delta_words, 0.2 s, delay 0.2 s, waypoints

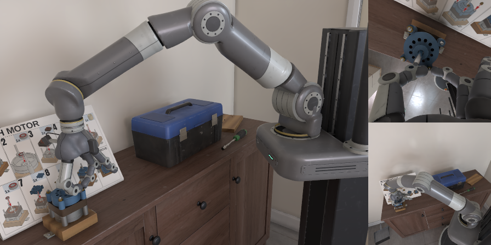R -301 442 785, 0 100 0, 35 0 94, 5, tips 0 -16 159, 30 121 160, 0 13 160, -30 118 163. Base. Camera 555, -1 31 95, 100 3 0

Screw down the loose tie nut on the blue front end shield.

R left 1 ccw 49 close 5t500505499i500504497m500497499r500507494 B500500500
